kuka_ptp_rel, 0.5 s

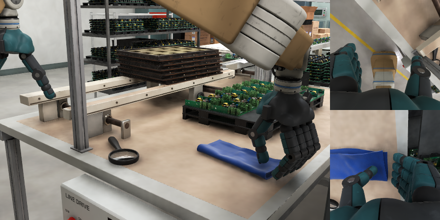R joints 8 61 55 -116 79 -63, 377 -724 37, 4 3 -100, -82 -57 -5, 44, tips 0 -37 180, 43 33 183, 14 33 183, -14 33 183, -43 33 183. L joints 58 -12 53 1 -107 115, 616 -25 164, 0 0 -100, 0 -100 0, 156, tips 0 97 180, 43 -93 183, 14 -93 183, -14 -93 183, -43 -93 183. Torso joints 569. Camera -395 -387 395, 96 -7 -28, -7 -100 0

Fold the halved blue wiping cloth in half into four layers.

R: PTP_REL {A1 0.95, A2 -1.07, A3 -2.02, A4 -0.99, A5 -0.66, A6 -1.16}
R: GRIP(44.3)
L: PTP_REL {A1 0.14, A2 -0.02, A3 -0.27, A4 0.02, A5 0.12, A6 0.06}
